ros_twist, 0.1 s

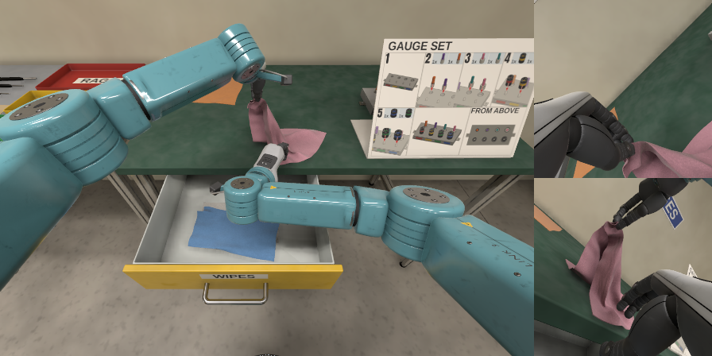R 592 -24 872, 50 -23 -83, 76 -34 55, 46, tips 15 16 124, 21 77 125, 4 77 125. L 737 24 993, 25 -1 -97, -97 5 -25, 0, tips 15 -45 122, 18 -56 125, 3 -52 122. Base. Head 0 49. Camera 166 0 1312, 66 0 -75, 0 -100 0

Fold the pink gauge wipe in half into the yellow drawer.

right_twist: {linear: {x: 0.050, y: 0.028, z: -0.027}, angular: {x: -0.01, y: -0.02, z: -0.26}}
right_gripper: {position: 0.046}
right_thumb: {thumb_x: 0.000, thumb_y: 0.000, thumb_z: 0.000}
right_index: {index_x: 0.000, index_y: 0.000, index_z: 0.000}
right_middle: {middle_x: 0.000, middle_y: 0.000, middle_z: 0.000}
left_twist: {linear: {x: 0.003, y: -0.004, z: -0.004}, angular: {x: 0.00, y: 0.00, z: 0.00}}
left_gripper: {position: 0.000}
left_thumb: {thumb_x: 0.000, thumb_y: 0.000, thumb_z: 0.000}
left_index: {index_x: 0.000, index_y: 0.000, index_z: 0.000}
left_middle: {middle_x: 0.000, middle_y: 0.000, middle_z: 0.000}
cmd_vel: {linear: {x: 0.000, y: 0.000}, angular: {z: 0.00}}
head: {pan: 0.00, tilt: 0.00}
